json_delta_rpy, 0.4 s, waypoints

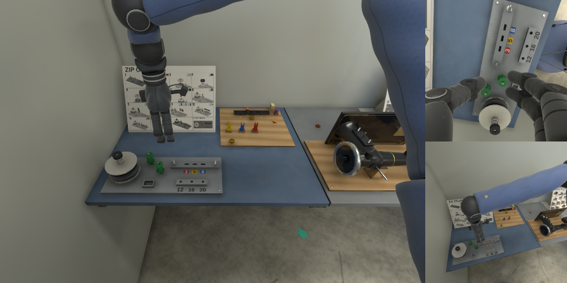R 638 100 187, -1 0 -100, -100 -7 1, 33, tips 0 -28 177, 15 27 178, -15 27 178. Base. Head -5 43. Camera 140 -10 595, 73 -7 -68, -9 -100 0

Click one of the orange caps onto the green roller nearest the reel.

{"arm": {"position": {"x": 75.2, "y": -148.2, "z": 10.5}, "rotation": {"roll": -0.1, "pitch": -0.2, "yaw": -1.2}, "grip": 0.21, "thumb": {"thumb_x": 0.0, "thumb_y": 0.2, "thumb_z": -0.1}, "index": {"index_x": 0.0, "index_y": 0.1, "index_z": -0.1}, "middle": {"middle_x": 0.0, "middle_y": -0.1, "middle_z": -0.1}}, "head": {"pan": 0.0, "tilt": 0.2}}
